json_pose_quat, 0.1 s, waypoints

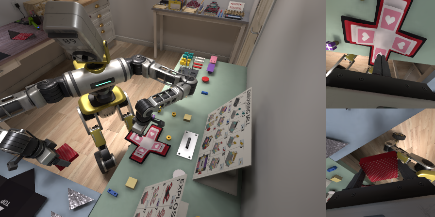R 310 -282 104, -12 28 -95, -92 -39 0, 86. L 349 71 65, -14 -9 -99, 55 -84 0, 0. Base. Camera 820 -109 774, -58 38 -72, 52 85 2
{"right": {"position": [0.310, -0.282, 0.104], "rotation": [0.084, -0.824, 0.546, 0.128], "gripper": 0.086}, "left": {"position": [0.349, 0.071, 0.065], "rotation": [0.021, 0.955, 0.284, -0.080], "gripper": 0.000}, "base": [0.000, 0.000, 0.000]}

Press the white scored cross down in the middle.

{"right": {"gripper": 0.084}, "left": {"position": [0.368, 0.084, 0.050], "rotation": [0.003, 0.959, 0.283, -0.020]}}
